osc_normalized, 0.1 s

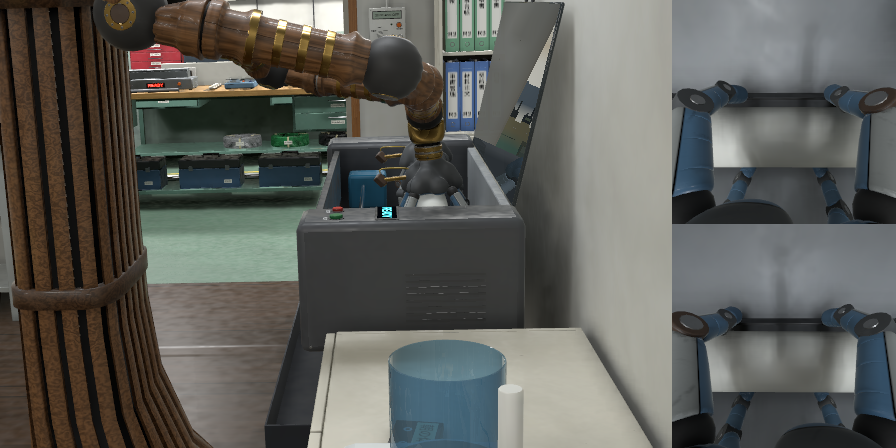R 618 162 867, 8 0 -100, 70 71 6, 153, tips 0 -88 179, 83 -2 179, -2 84 179, -83 2 179. L 619 471 867, 9 0 -100, -70 71 -6, 147, tips 0 85 178, 81 2 178, -4 -81 178, -82 -3 178. Camera 510 -1923 1383, -5 97 -22, 100 5 -3

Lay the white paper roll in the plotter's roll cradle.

[0.002, -0.002, 0.049, 0.000, 0.000, 0.000, -0.82, 0.000, -0.030, 0.000, 0.028, 0.001, 0.000, 0.000, 0.030, 0.000, -0.035, 0.000, 0.000, 0.002, 0.000, 0.047, 0.000, 0.000, 0.000, -0.80, 0.000, 0.030, 0.000, 0.034, -0.002, 0.000, 0.002, -0.032, 0.000, -0.034, 0.001, 0.000]
